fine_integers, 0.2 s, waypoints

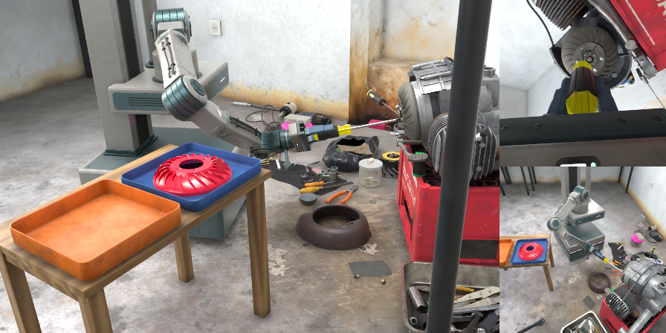R 571 -64 360, 97 12 19, 7 64 -77, 31. Base. Camera 746 -1589 952, -25 87 -42, 97 25 -6
57085,-6416,36047,-6878,12265,-6459,3078,0,0,0

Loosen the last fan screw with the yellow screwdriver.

57286,-6433,36096,-8832,11379,-8816,2103,-14,0,0
